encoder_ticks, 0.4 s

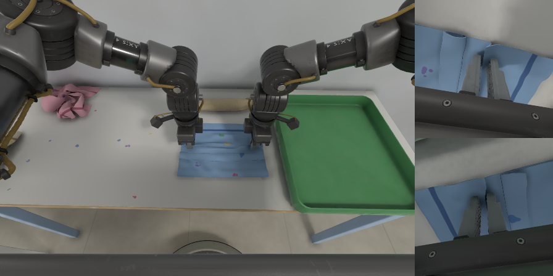R joints 99 18 -121 105 -61 2 87, 486 -153 14, 0 0 -100, -100 2 0, 11. L joints 98 5 -119 97 -61 5 90, 489 58 13, 1 0 -100, 100 -2 1, 11. Torso joints 642. Base. Head 0 55. Camera 121 0 567, 58 0 -82, 0 -100 0
3178,2252,674,3248,1353,2065,3036,11,3168,2100,695,3153,1355,2102,3075,11,642,0,0,2048,2049,2673

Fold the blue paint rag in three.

3173,2252,672,3248,1355,2061,3035,8,3165,2101,693,3153,1356,2098,3075,8,641,0,0,2048,2049,2673
